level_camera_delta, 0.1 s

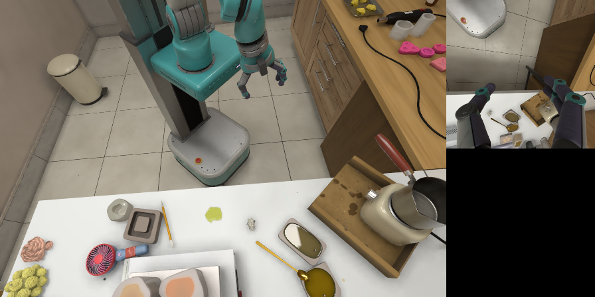R 72 387 392, 25 96 9, 93 -27 26, 74, tips 0 -46 122, 10 42 123, -10 42 123. Camera 614, -7 87 49, 100 8 0

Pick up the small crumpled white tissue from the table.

R489512461510535485483t500507500i500488500m500488500
